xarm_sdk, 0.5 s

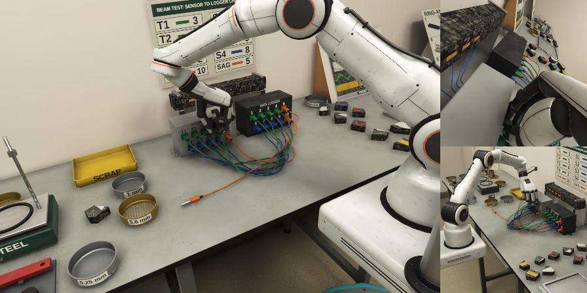R 651 219 91, 4 0 -100, -11 -99 -1, 6, tips 22 53 176, 33 82 179, 9 79 177, -14 57 87, -30 56 78. Base. Camera -204 583 539, 80 -35 -49, -44 -89 -9
arm.set_servo_cartesian([650.9, 219.1, 91.3, -179.7, -2.5, -6.2])
arm.set_gripper_position(39)
arm.move_thumb(22.1, 52.9, 175.9)
arm.move_index(33.3, 82.2, 178.9)
arm.move_middle(9.3, 78.7, 177.2)
arm.move_ring(-13.9, 57.0, 87.2)
arm.move_little(-29.6, 56.5, 78.3)
base.move(0.0, 0.0, 0.0)

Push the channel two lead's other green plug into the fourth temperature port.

arm.set_servo_cartesian([666.9, 221.2, 94.2, -179.6, -2.7, -6.0])
arm.set_gripper_position(0)
arm.move_thumb(24.2, 80.7, 165.1)
arm.move_index(30.2, 64.7, 172.4)
arm.move_middle(8.1, 65.8, 170.7)
arm.move_ring(-13.8, 58.8, 80.1)
arm.move_little(-30.2, 58.4, 72.8)
base.move(-0.3, -0.1, 0.0)
